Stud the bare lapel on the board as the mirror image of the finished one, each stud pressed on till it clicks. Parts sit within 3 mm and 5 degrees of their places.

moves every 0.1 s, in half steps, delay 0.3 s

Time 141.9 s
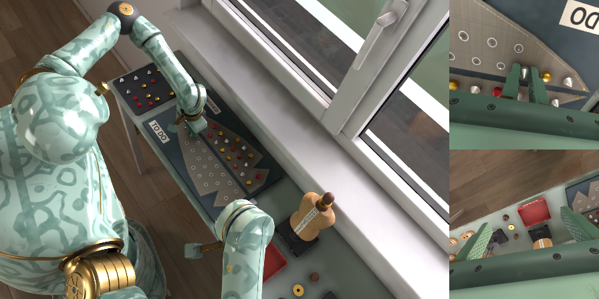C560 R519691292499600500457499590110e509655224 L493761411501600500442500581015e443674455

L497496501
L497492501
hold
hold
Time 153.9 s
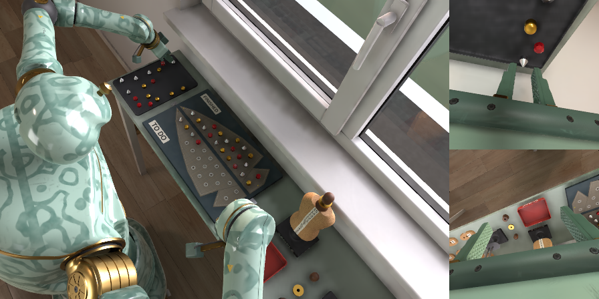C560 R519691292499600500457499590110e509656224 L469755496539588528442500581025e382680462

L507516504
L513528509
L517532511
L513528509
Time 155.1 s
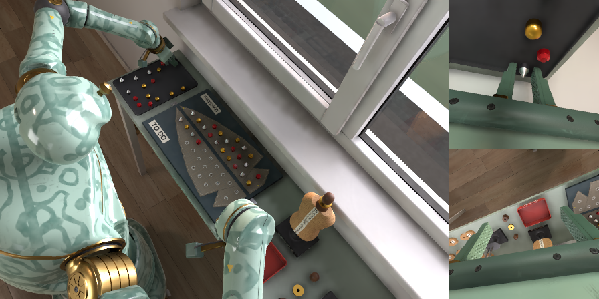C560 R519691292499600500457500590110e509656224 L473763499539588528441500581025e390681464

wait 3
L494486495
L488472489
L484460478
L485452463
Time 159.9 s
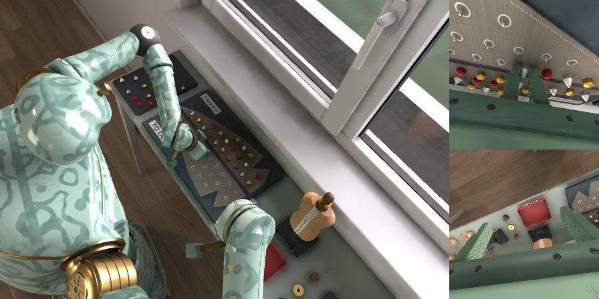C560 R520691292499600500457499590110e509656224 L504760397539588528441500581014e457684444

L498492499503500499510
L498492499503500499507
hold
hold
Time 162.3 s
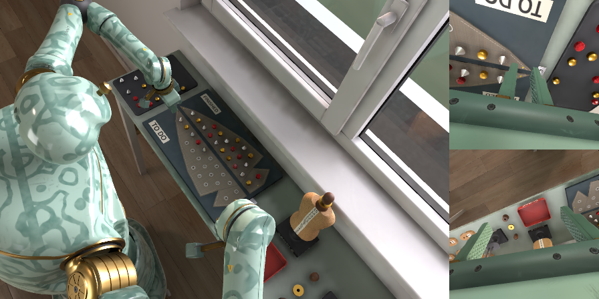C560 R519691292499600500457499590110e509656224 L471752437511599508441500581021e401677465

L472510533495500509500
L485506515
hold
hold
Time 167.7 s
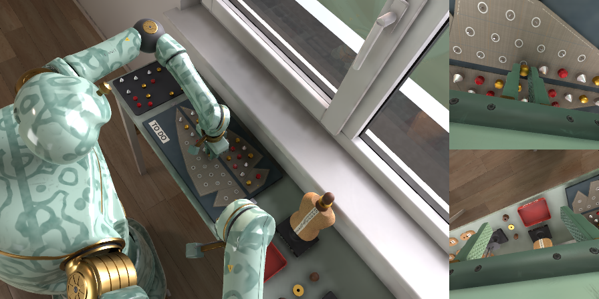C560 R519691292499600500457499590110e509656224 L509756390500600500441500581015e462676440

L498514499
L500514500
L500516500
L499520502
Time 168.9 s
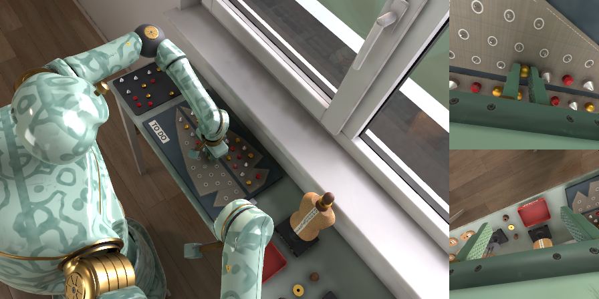C560 R519691292499600500457500590110e509656224 L509761389500600500441500581015e462680439

L500492500
hold
hold
hold
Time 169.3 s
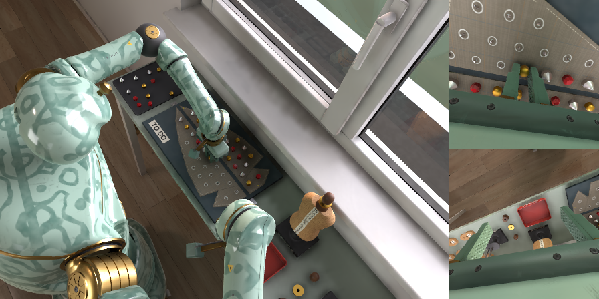C560 R520691292499600500457500590110e509656224 L509761389499600500441500581015e462679439

L500492500500500500510
hold
hold
hold
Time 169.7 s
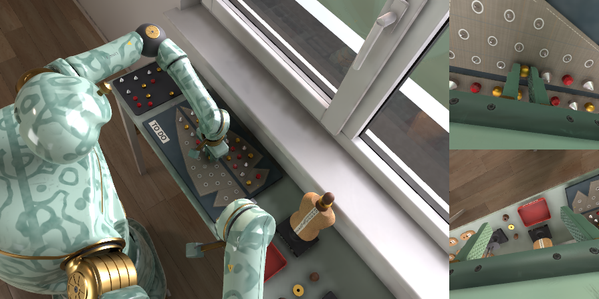C560 R519691292499600500457500590110e509656224 L509760389500600499441500581025e462679439

L498500499
L498492499
L497482501
L495474506
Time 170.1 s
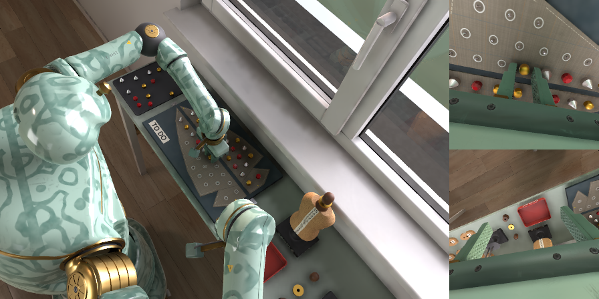C560 R519691292499600500457500590110e509656224 L509759389500600499441500581025e462679439

L485468515
L469470538
L448478561
L436490575
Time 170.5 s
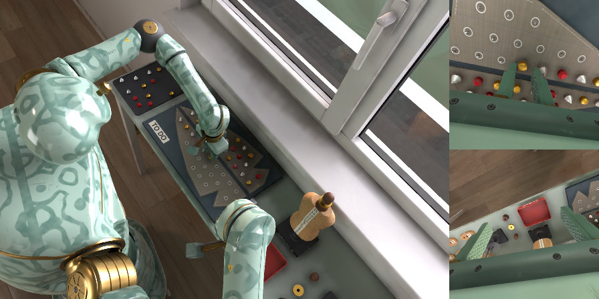C560 R519691292499600500457499590110e509656224 L508754391500600500441500581025e460675441

L431498581
L429500585
L428500586
L428500586
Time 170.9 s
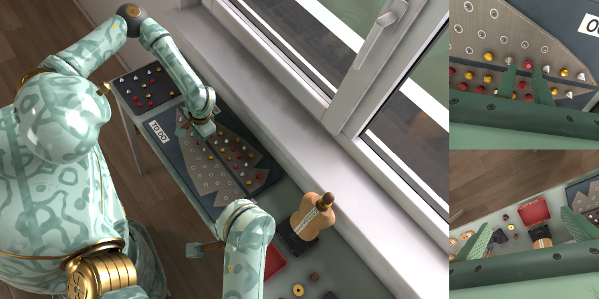C560 R519691292499600500457499590110e509656224 L497751404500600499441501581025e450673450

L426500585
L427500584
L429500585
L428500586
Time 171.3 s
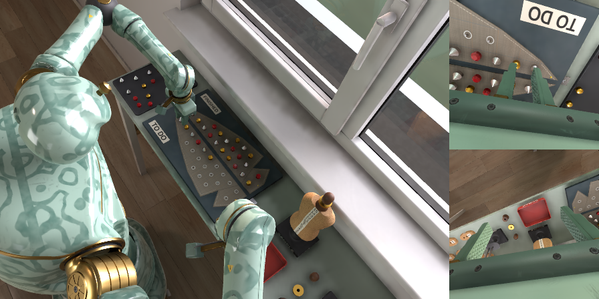C560 R519691292499600500457499590110e509656224 L480751425501600499441501581025e421674463

L426502585501500503500
L427504584
L429508585
L432514582
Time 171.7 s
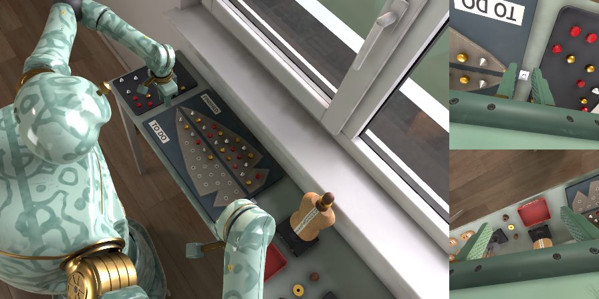C560 R519691292499600500457499590110e509656224 L465751444501600499441501581025e397677465

L436516575
L451514555
L470510536
L486506518
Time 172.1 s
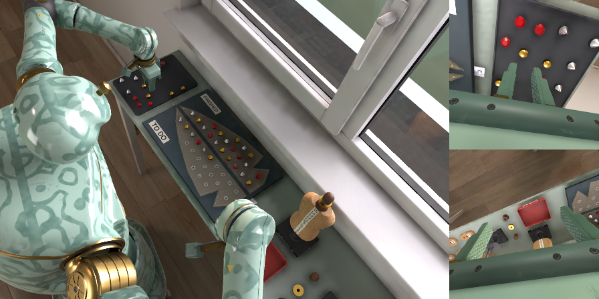C560 R519691292499600500457499590110e509656224 L450754461501600500441501581025e380679461

hold
hold
hold
L501516498
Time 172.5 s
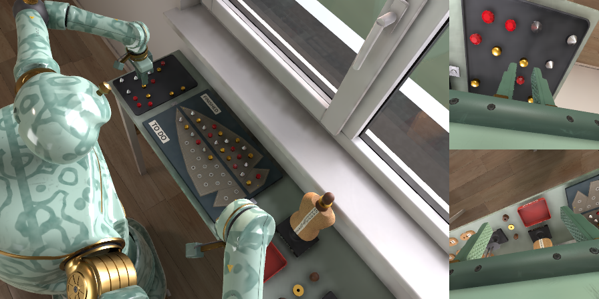C560 R519691292499600500457500590110e509656224 L446756466500600500441500581025e376680460

L500532500
L498534499
L498528499
L500518500
L500510500
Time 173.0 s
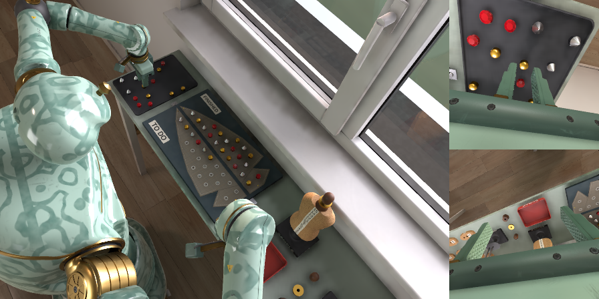C560 R519691292499600500457500590110e509656224 L446759466500600500441500581025e378680460

hold
L498500499
L498500499500500500475
hold
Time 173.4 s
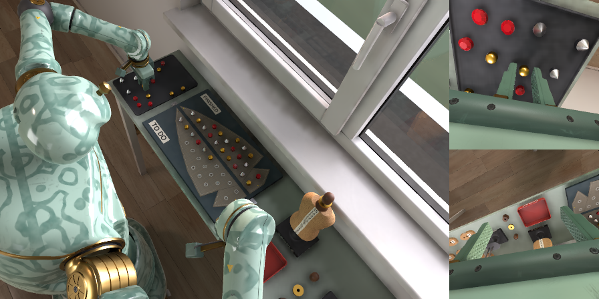C560 R519691292499600500457500590110e509656224 L446764466500600500441500581025e379680461

hold
L500498500
hold
hold
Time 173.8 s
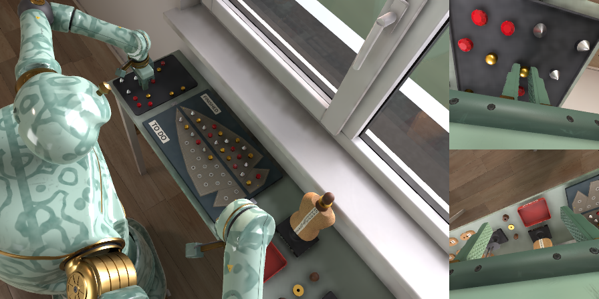C560 R519691292499600500457500590110e509656224 L446764466500600500441500581015e379680461

hold
L500488500
L501472498
L505458491
L514452482
L531456462
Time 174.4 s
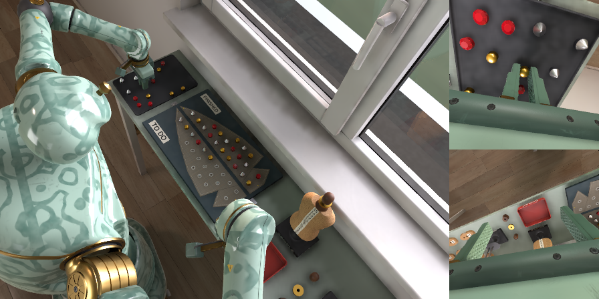C560 R519691292499600500457500590110e509656224 L446761466500600500441500581015e378680461

L552468439
L565482423e573486520
L570494414e587484519
L572498414e596484514
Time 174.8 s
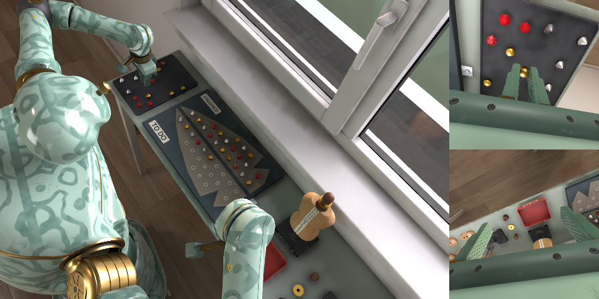C560 R519691292499600500457500590110e509656224 L453752458500600500441500581015e383679462

L571500411e605486507
L573498412499500497500e606486499
L572500414
L570500413
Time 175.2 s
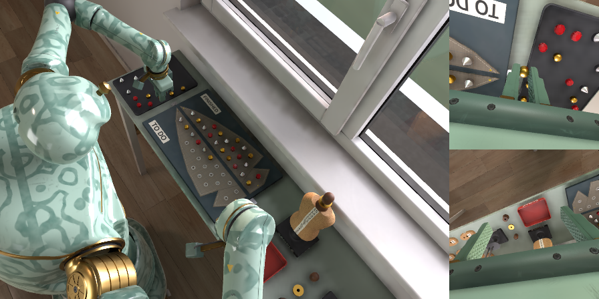C560 R519691292499600500457500590110e509656224 L468751439499600500441499581015e404675465

L571500411
L573498412
L573498412
L571500411
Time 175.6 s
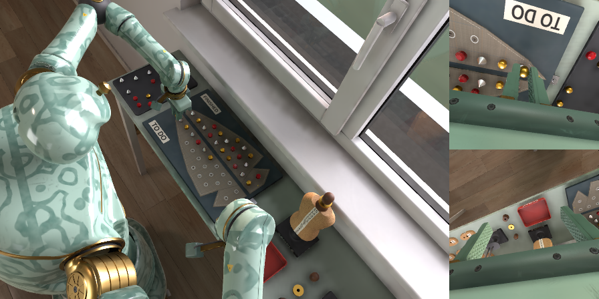C560 R519691292499600500457500590110e509655224 L483752420499600500441499581015e428673461

L571500411
L572502414
L571508415
L562512424
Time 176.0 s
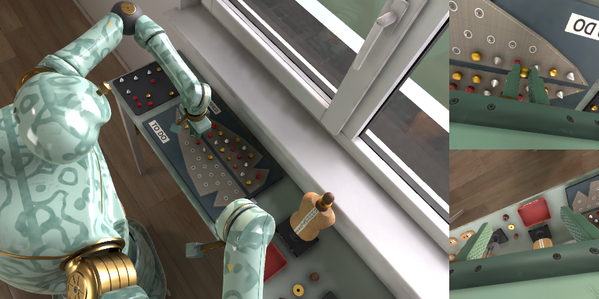C560 R519691292499600500457500590110e509655224 L497752403499600500441499581015e446673453

L549514440
L530514464
L515512485
hold
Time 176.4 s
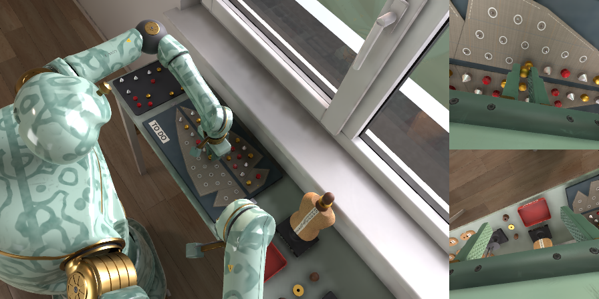C560 R519691292499600500457500590110e509655224 L512754384499600500441499581015e466676435

L500500500501500498500
hold
hold
L499500502
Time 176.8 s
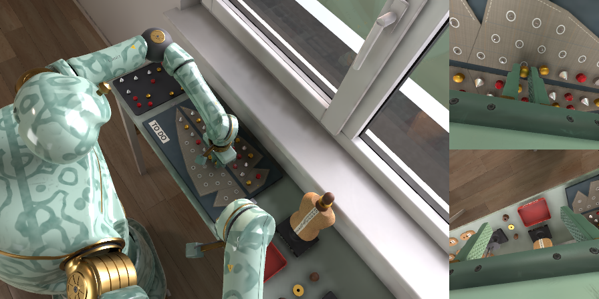C560 R519691292499600500457500590110e509655224 L514756382500600500441500581015e467677433

hold
L499500502
L498500504
hold
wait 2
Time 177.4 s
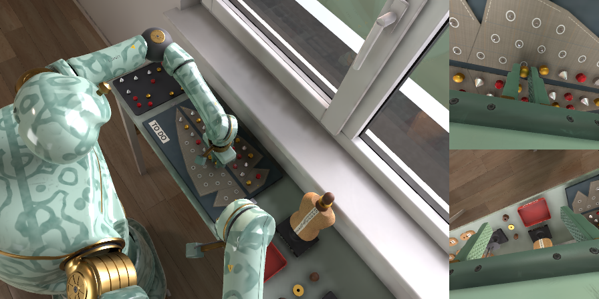C560 R519691292499600500457499590110e509655224 L514756382500600500441500581015e467677433

L499508497
L499518497
L499520497
L498516499
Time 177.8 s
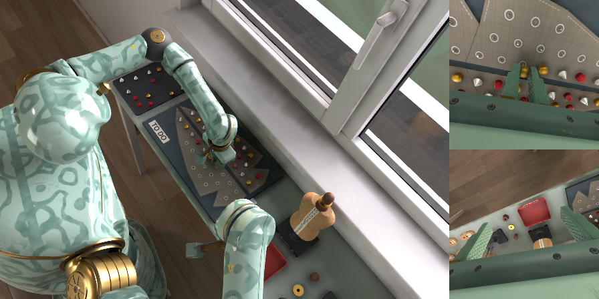C560 R519691292499600500457499590110e509655224 L514756382500600500441500581015e467678433

L498516499
L500518500
L499526502
L497532501
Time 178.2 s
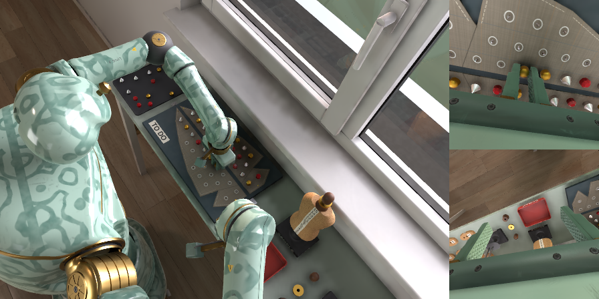C560 R519691292499600500457499590110e509655224 L514760382500600500441500581015e468680432

L499530502
L499528502
L499512502
L499496502
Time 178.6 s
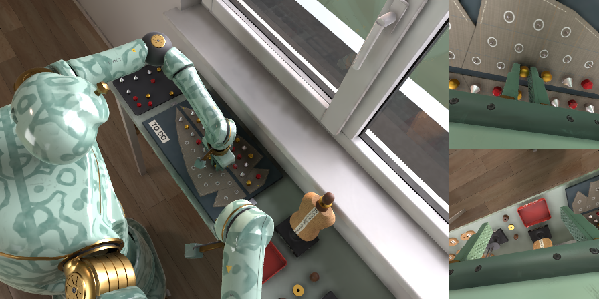C560 R519691292499600500457500590110e509655224 L514761382501600500441501581015e468680432

L499494502
hold
hold
hold
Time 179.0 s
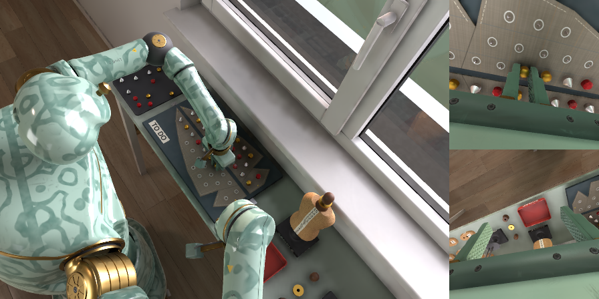C560 R520691292499600500457499590110e509656224 L514761382500600500441500581015e468680432

L499494502500502500510
hold
hold
L498498499
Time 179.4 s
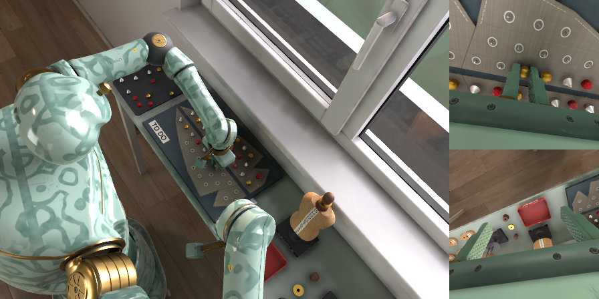C560 R519691292499600500457499590110e509655224 L514761382500600500441500581015e468680433

L498498499
L500490500
L499482502
L495474506
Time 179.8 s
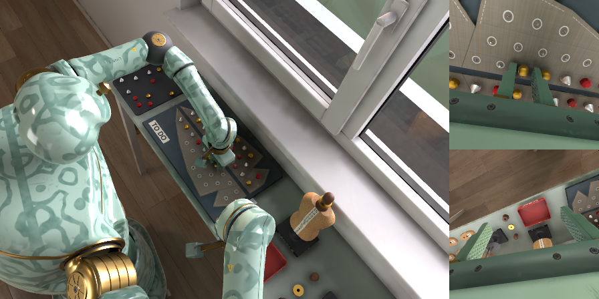C560 R519691292499600500457500590110e509655224 L514760382500600500442500581025e467680433

L487468516
L472470540
L458478564
L447488580
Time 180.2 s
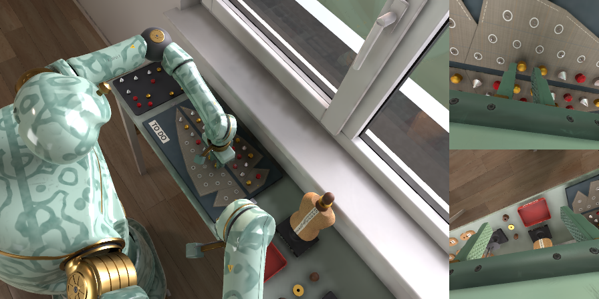C560 R519691292499600500457499590110e509655224 L513755384500600500442500581025e466676435

L441496587
L438500589
L438500589
L438500589
